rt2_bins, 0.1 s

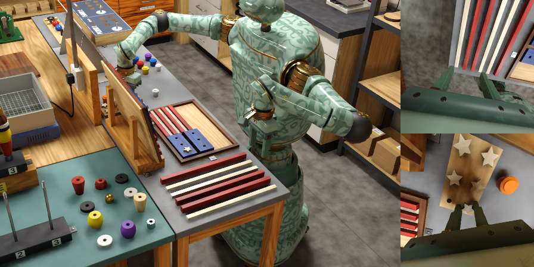R 551 -272 32, 0 0 -100, 55 -83 0, 27. L 360 378 162, -1 0 -100, 1 -100 0, 60. Base. Camera 1143 1408 1101, -40 -72 -57, -88 47 3

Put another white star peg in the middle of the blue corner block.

0 128 128 128 128 128 128 255 128 128 128 128 128 128 117 128 128 128
